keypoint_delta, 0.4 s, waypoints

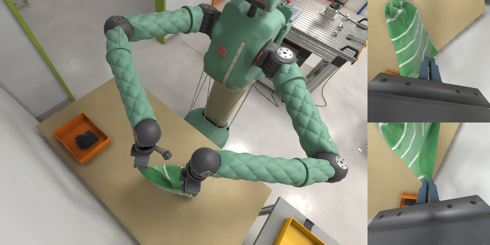R -90 745 230, -15 97 -21, -8 -23 -97, 4. L 81 745 149, -20 96 -18, -14 -20 -97, 4. Base. Camera 1924, 9 86 50, 99 -10 0

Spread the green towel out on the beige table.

R443434516494499493480492489 L433434489487493490495495478 B500500500
